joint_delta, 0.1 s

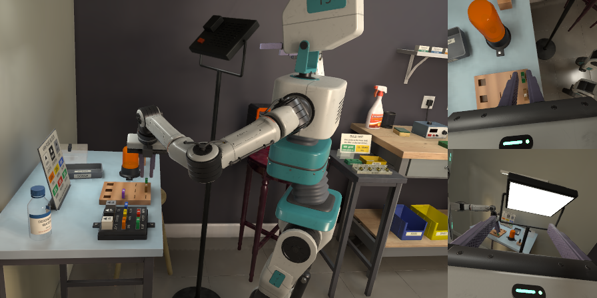R joints -2 64 73 114 -43 85 -19, 294 -346 505, 58 81 -7, 81 -58 8, 128. L joints 51 58 -48 99 -98 77 -25, 516 264 66, 23 -35 -91, -84 -54 0, 20. Torso joints 394. Base. Camera -163 1311 597, 34 -89 -32, -92 -39 10

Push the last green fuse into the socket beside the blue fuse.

L491501498498497491496500 B500500500
